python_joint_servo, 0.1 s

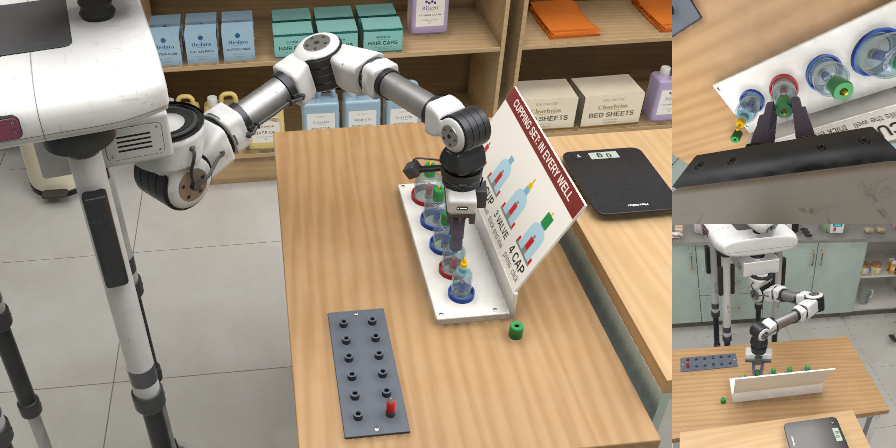R joints -30 105 86 102 75 90 128, 699 -194 93, 0 -1 -100, 36 93 -1, 22. Torso joints 532. Base. Camera 163 -1193 991, 24 76 -61, 95 -31 -2
arm.servo_j([-0.518, 1.824, 1.507, 1.781, 1.309, 1.570, 2.242])
arm.gripper.move(0.022)
torso.move(0.532)
base.move(0.000, 0.000, 0.000)

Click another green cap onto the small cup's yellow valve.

arm.servo_j([-0.518, 1.829, 1.500, 1.778, 1.303, 1.575, 2.243])
arm.gripper.move(0.000)
